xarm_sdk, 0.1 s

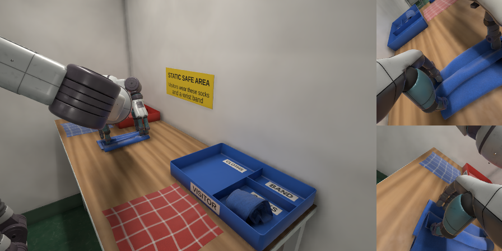R 502 80 39, 0 10 -99, 0 99 10, 46, tips 21 24 153, 30 91 154, 6 91 154. L 686 76 39, 0 10 -100, 0 100 10, 44, tips 21 -25 153, 30 -89 155, 6 -90 155. Base. Camera 282 -935 477, 55 75 -36, 81 -59 1
right.set_servo_cartesian([502.3, 80.2, 38.8, 174.1, -0.2, -179.9])
right.set_gripper_position(332)
right.move_thumb(21.2, 24.3, 153.1)
right.move_index(29.9, 91.4, 154.3)
right.move_middle(5.9, 91.0, 154.2)
left.set_servo_cartesian([686.1, 75.6, 39.1, 174.3, -0.2, -179.9])
left.set_gripper_position(316)
left.move_thumb(21.4, -24.8, 153.3)
left.move_index(29.7, -88.6, 154.6)
left.move_middle(5.6, -90.3, 154.6)
base.move(0.0, 0.0, 0.0)

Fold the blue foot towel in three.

right.set_servo_cartesian([503.5, 76.1, 46.8, 174.1, -0.1, -179.9])
right.set_gripper_position(205)
right.move_thumb(21.2, 34.3, 153.1)
right.move_index(29.9, 81.4, 154.3)
right.move_middle(5.9, 81.0, 154.2)
left.set_servo_cartesian([686.0, 73.6, 45.1, 173.6, -0.4, -180.4])
left.set_gripper_position(187)
left.move_thumb(21.4, -34.8, 153.3)
left.move_index(29.7, -77.6, 154.7)
left.move_middle(5.6, -80.3, 154.6)
base.move(0.0, 0.1, 0.0)
